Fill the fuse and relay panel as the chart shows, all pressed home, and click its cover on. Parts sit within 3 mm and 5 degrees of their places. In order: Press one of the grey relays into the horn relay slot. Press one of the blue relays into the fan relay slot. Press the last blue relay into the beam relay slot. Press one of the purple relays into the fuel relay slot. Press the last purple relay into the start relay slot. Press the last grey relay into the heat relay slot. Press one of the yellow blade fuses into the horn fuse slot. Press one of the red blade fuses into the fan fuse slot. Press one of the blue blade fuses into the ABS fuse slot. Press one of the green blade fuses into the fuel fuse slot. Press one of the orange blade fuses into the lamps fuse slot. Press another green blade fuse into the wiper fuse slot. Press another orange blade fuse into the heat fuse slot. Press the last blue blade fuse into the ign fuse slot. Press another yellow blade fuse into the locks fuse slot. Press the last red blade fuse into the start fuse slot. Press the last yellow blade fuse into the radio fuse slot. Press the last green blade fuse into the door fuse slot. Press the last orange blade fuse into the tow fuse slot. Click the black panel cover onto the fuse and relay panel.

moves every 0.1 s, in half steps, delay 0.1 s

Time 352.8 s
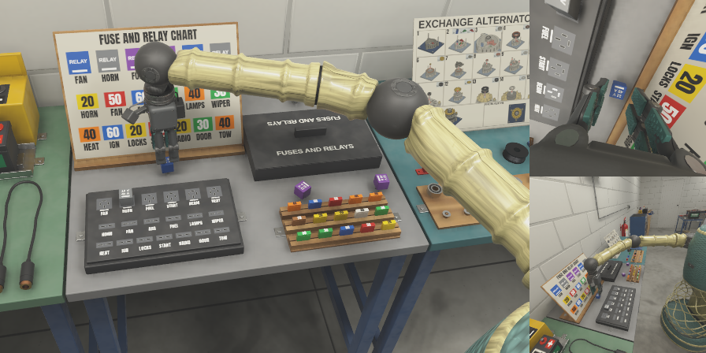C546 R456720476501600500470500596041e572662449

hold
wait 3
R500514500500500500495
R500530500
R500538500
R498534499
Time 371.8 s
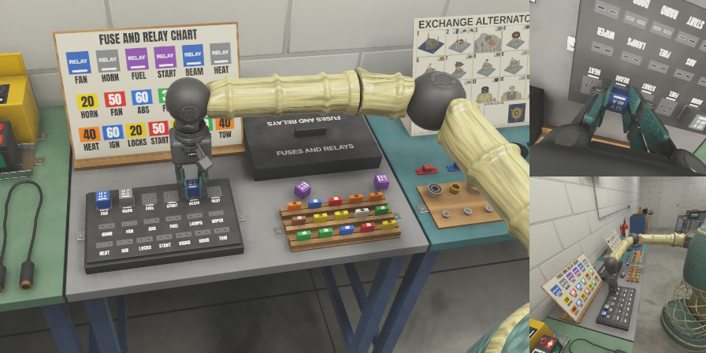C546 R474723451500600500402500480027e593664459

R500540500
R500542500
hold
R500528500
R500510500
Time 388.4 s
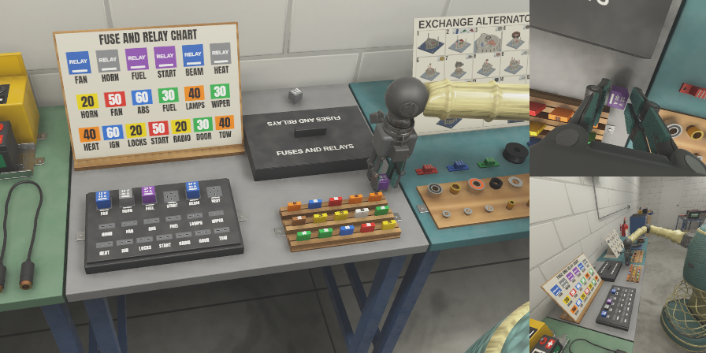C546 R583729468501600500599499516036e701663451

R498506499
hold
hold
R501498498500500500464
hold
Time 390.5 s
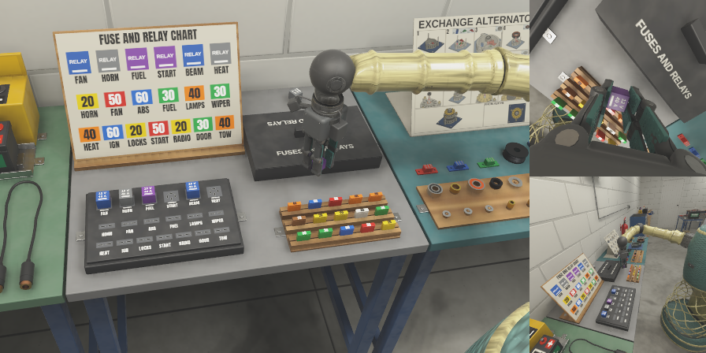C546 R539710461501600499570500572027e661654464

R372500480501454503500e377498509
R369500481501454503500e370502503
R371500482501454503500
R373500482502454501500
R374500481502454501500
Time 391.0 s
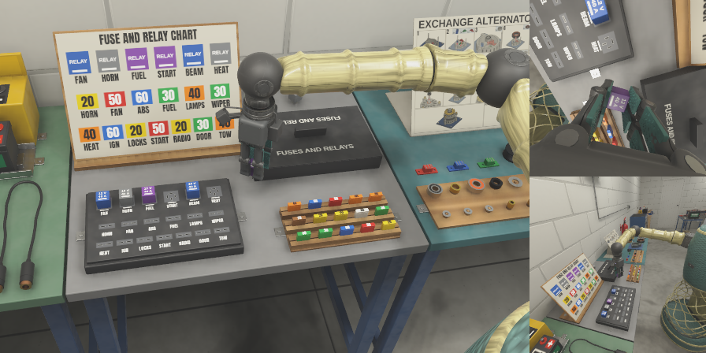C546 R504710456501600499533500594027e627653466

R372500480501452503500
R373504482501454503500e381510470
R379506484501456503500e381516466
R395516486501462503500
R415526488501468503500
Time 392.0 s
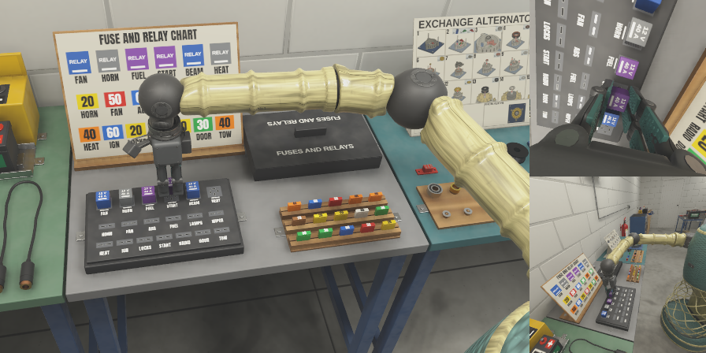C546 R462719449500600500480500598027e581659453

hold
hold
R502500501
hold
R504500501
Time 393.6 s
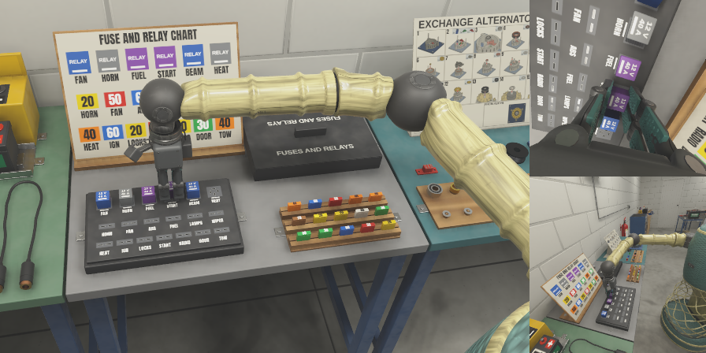C546 R462722449500600499480501598027e582660454

R501518498
R502528501
R502532501
R502538501
R500540500
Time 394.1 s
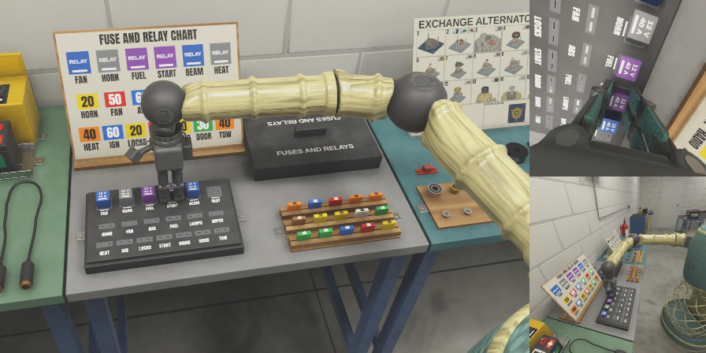C546 R462724449500600499480501598027e582661454

hold
R502522501
R502508501
R502502501
R502496501
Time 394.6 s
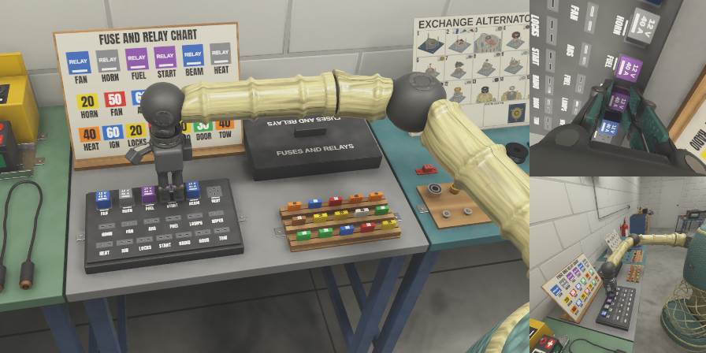C546 R462724449500600500480501598027e582661454

hold
hold
R502496501499500497510
R502496501499500497509
hold
R499500497500500500500
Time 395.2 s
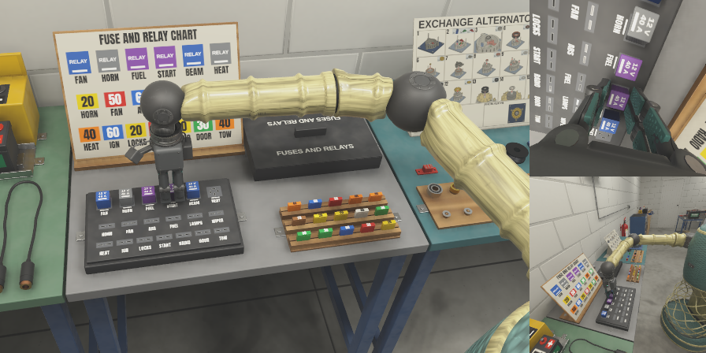C546 R462724449501600499480501598036e582661454

R499488497
R502466501e500492500
R518452510500498500500
R542458525500496500500
R572470543500492500505
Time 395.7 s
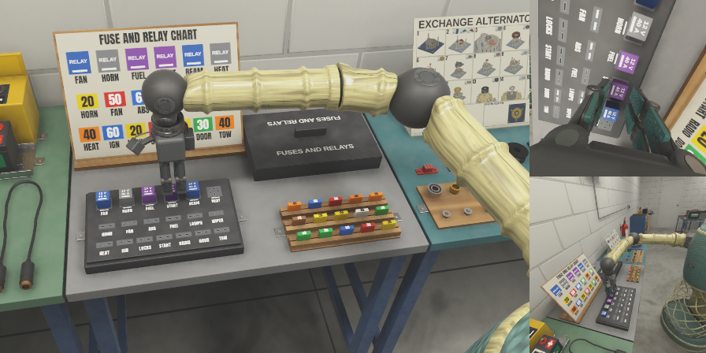C546 R465716450501600499479501598036e583659454

R595484557500488500500
R605490565500486500500
R609496566500486500500e602504530
R607498570501486498500e604508524
R605500578499486497500
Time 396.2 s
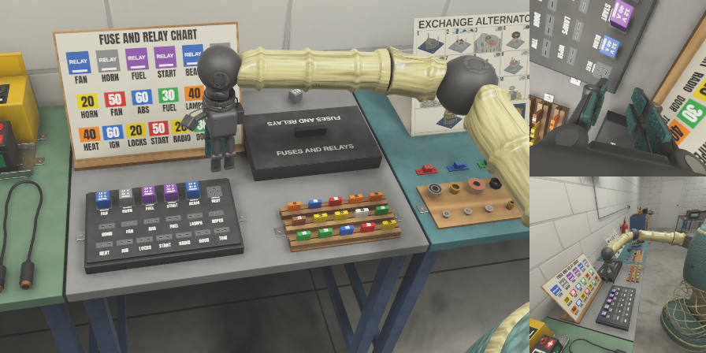C546 R491713467500600500468500595041e607656463

R596500583498486499500
R591500588500486500500
R584500594501486498500e568508506
R575500602501486498500
R567502609500486500500
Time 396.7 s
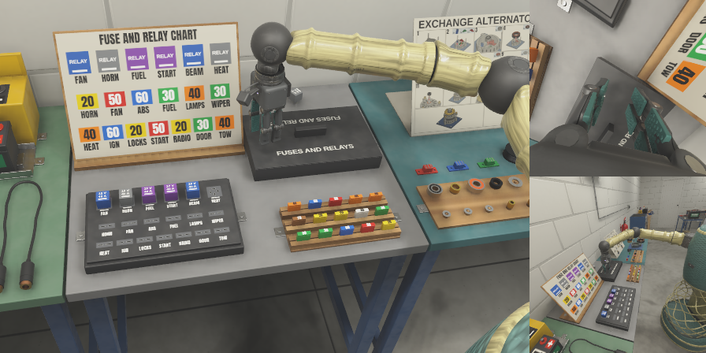C546 R515713491500600499455501589041e631658466

R559500613500486500500
R552498615503488499500
R541500617503486499500e492508499
R534502619502486501500
R531506620502486501500
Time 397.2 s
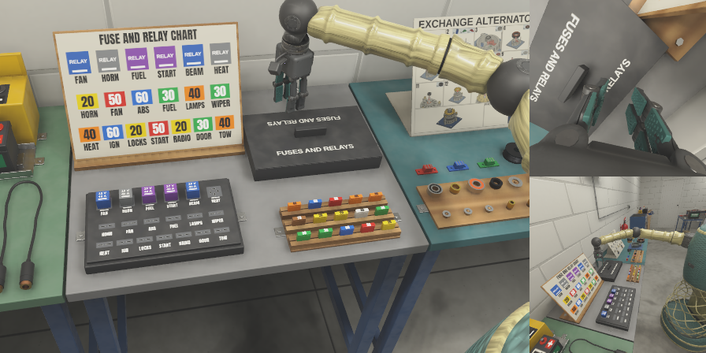C546 R529713522500600499444501583041e636659467

R528512611503488499500
R524520597503490499500
R516526571503492499500
R509532543
R504526520504498499500
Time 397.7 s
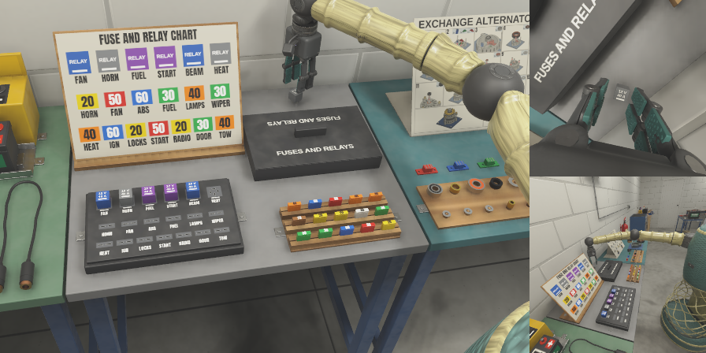C546 R536718548500600498436502577041e624662466

R498512506
hold
R497498497500500500500
hold
hold
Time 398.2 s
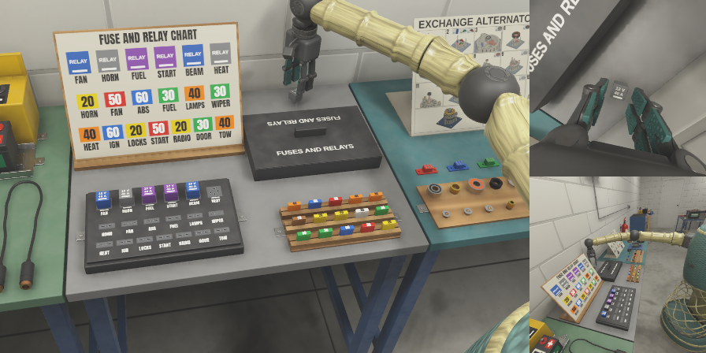C546 R536721549501600499436501577041e622664466

hold
hold
R496498499
hold
R497498497
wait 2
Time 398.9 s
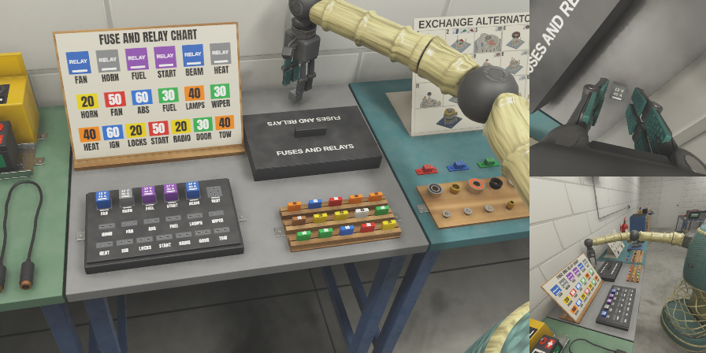C546 R535721549501600499436501577041e622664466

hold
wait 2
R500514500500500500495
R500530500
R500538500
R500534500
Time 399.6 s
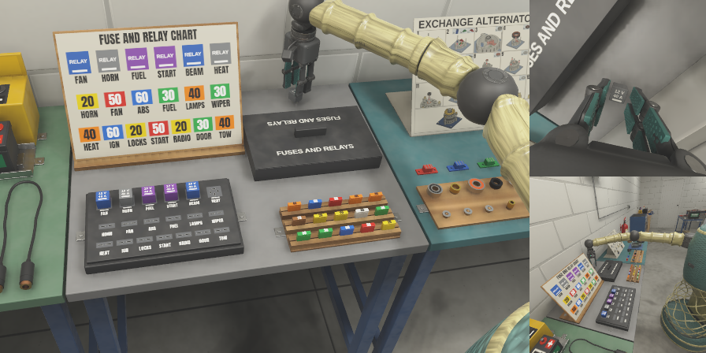C546 R535724549500600499436501577036e622665466

R498522499
R498512499
R499506497
R501502498
hold
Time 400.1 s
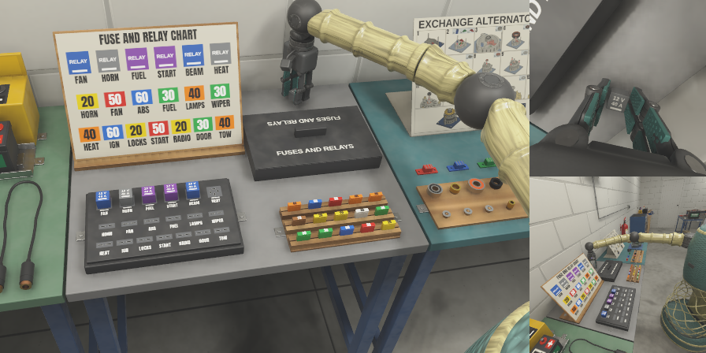C546 R535730549500600499436501577036e621668466

R500498500500500500464
hold
hold
hold
hold
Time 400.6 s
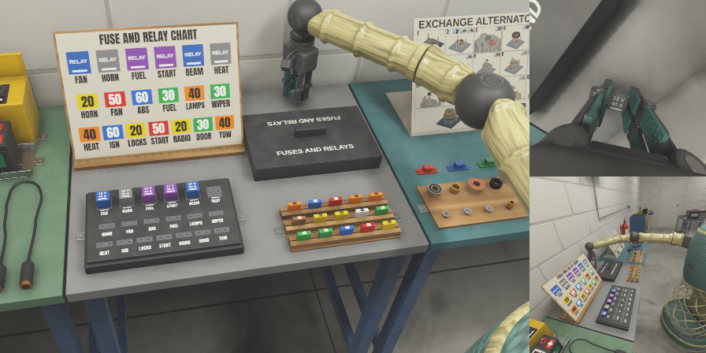C546 R535730549500600499436501577027e621668466

hold
R497472495500504500500
R498446489500512500500
R491432470502526501500
R484436448500540500500
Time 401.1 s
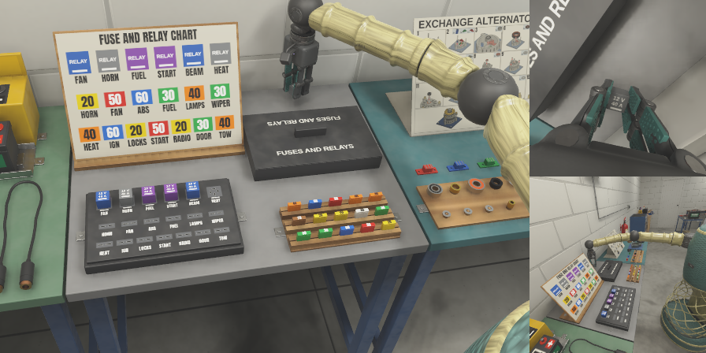C546 R535723548500600500441501581027e622665466

R476452420500550500500e542478501
R473468400500558500500e546488503
R468484388498562499500
R465490385497564501500
R459498383497564501500
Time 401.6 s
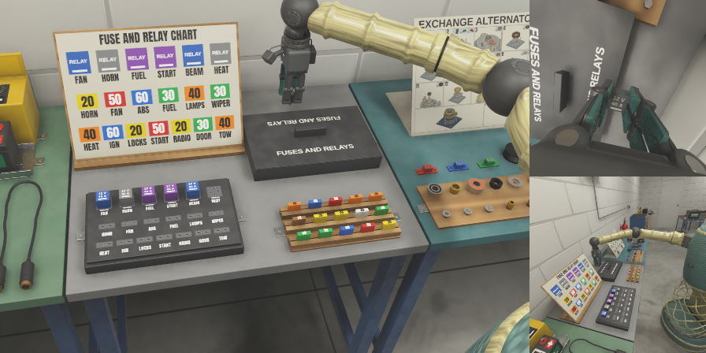C546 R528714523501600501488499599027e633659467

R455498383497564501500
R448500385498564499500e487500500
R442500390498562499500
R435502392497564501500
R433500397497564501500
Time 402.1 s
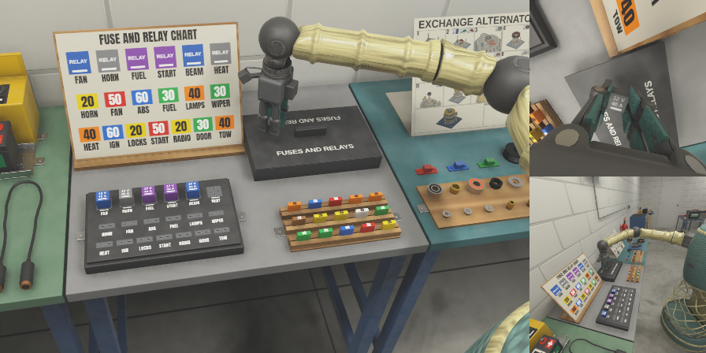C546 R516713493501600500546499589027e633658467

R429498398500564500500
R425498403500562500500
R422500406500562500500e429498491
R423504411499562502500
R431510422499554502500
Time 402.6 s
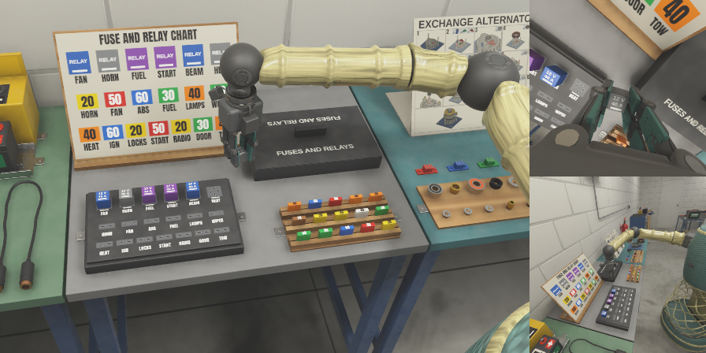C546 R496714466501600500587499549027e618655465

R442514434499546502500
R460520455500530500500
R477524473498516499500
R489518488
hold
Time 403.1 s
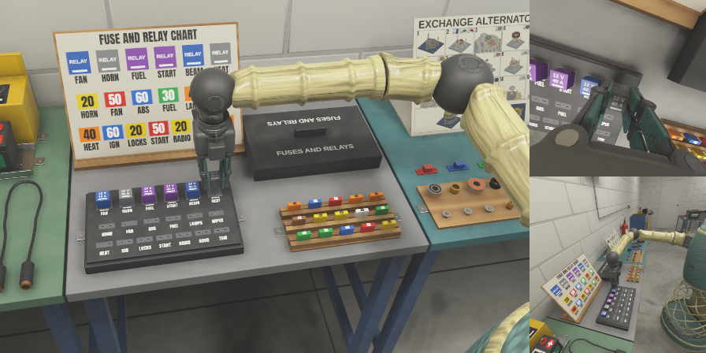C546 R485719454501600499598499520027e605655462

hold
hold
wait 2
R502500501
hold
hold
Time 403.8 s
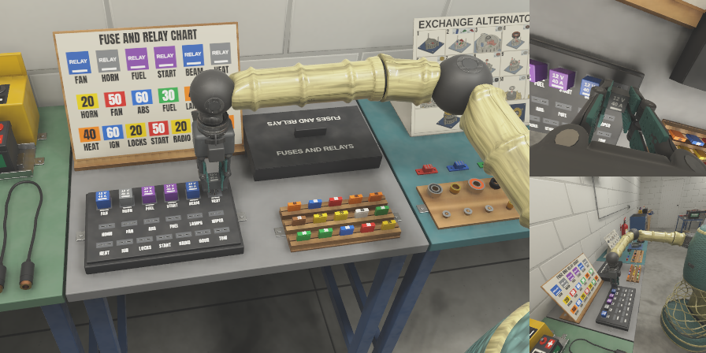C546 R485719453501600499598499520027e604656462

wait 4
R501502498
R501508498502500501500
R500512500
R500512500
R500512500
R500512500
